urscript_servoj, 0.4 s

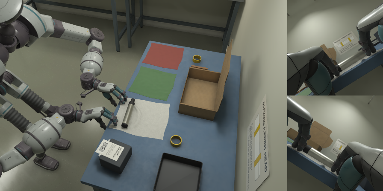R joints 71 50 -74 127 -37 -65 90, 703 -90 856, 77 10 -63, 62 8 78, 78, tips 20 -28 146, 30 70 155, 5 71 156. L joints 70 47 -73 127 -37 -67 87, 695 65 856, 77 -10 -63, -63 8 -77, 77, tips 14 27 146, 30 -70 155, 6 -71 155. Torso joints 384. Base. Camera 1096 -807 1939, -20 65 -74, 96 29 0
servoj([1.2431, 0.8732, -1.2978, 2.2137, -0.6470, -1.1396, 1.5791]) # right
rq_move(88) # right
set_thumb([0.020, -0.028, 0.146]) # right
set_index([0.030, 0.070, 0.155]) # right
set_middle([0.005, 0.071, 0.156]) # right
servoj([1.2211, 0.8169, -1.2823, 2.2194, -0.6416, -1.1739, 1.5263]) # left
rq_move(89) # left
set_thumb([0.014, 0.027, 0.146]) # left
set_index([0.030, -0.070, 0.155]) # left
set_middle([0.006, -0.071, 0.155]) # left
set_torso([0.384])
set_base([0.000, 0.000, 0.0000])

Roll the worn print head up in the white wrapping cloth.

servoj([1.2330, 0.8794, -1.3091, 2.2282, -0.6681, -1.1524, 1.5850]) # right
rq_move(93) # right
set_index([0.030, 0.069, 0.154]) # right
set_middle([0.006, 0.069, 0.155]) # right
servoj([1.2046, 0.8188, -1.2862, 2.2288, -0.6631, -1.1811, 1.5295]) # left
rq_move(95) # left
set_index([0.030, -0.068, 0.154]) # left
set_middle([0.006, -0.069, 0.154]) # left
set_base([0.000, 0.000, -0.0001])
